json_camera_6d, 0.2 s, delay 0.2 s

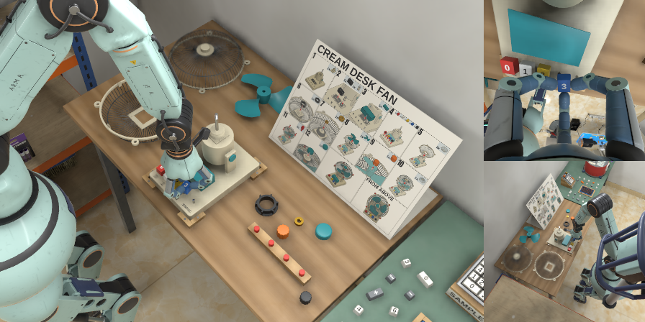R -136 62 1307, 0 58 81, 43 73 -53, 20, tips 0 -20 132, 16 9 132, -13 7 132. Base. Camera 1168, 0 -58 -81
{"arm": {"position": [-0.136, 0.062, 1.307], "rotation": [0.903, -0.353, 0.247, 0.431, 0.734, -0.526], "gripper": 0.020, "thumb": [0.000, -0.020, 0.132], "index": [0.016, 0.009, 0.132], "middle": [-0.013, 0.007, 0.132]}, "base": [0.000, 0.000, 0.000]}

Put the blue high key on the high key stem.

{"arm": {"position": [-0.142, 0.062, 1.319], "rotation": [0.975, -0.184, 0.125, 0.223, 0.794, -0.566], "gripper": 0.005, "thumb": [0.000, -0.016, 0.130], "index": [0.011, 0.004, 0.128], "middle": [-0.010, 0.006, 0.130]}, "base": [0.000, 0.000, 0.000]}
